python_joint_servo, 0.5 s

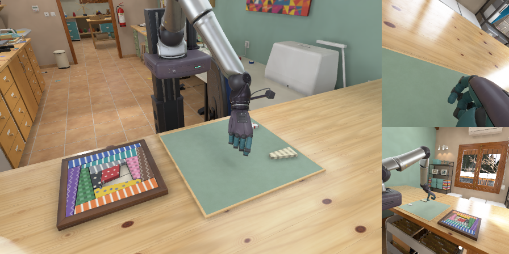R joints 10 58 27 96 75 -39 -60, 619 44 59, 0 0 -100, 89 -45 0, 28, tips 16 17 107, 17 76 108, 6 44 74, -10 40 66, -21 39 60. Torso joints 873. Base. Camera 1135 -361 536, -79 33 -51, 40 92 -3
arm.servo_j([0.170, 1.021, 0.467, 1.680, 1.308, -0.674, -1.043])
arm.gripper.move(0.028)
arm.move_thumb(0.016, 0.017, 0.107)
arm.move_index(0.017, 0.076, 0.108)
arm.move_middle(0.006, 0.044, 0.074)
arm.move_ring(-0.010, 0.040, 0.066)
arm.move_little(-0.021, 0.039, 0.060)
torso.move(0.873)
base.move(0.000, 0.000, 0.000)

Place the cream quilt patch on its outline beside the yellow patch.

arm.servo_j([-0.024, 1.134, 0.529, 1.461, 1.382, -0.633, -1.333])
arm.move_index(0.016, 0.076, 0.108)
arm.move_ring(-0.010, 0.040, 0.065)
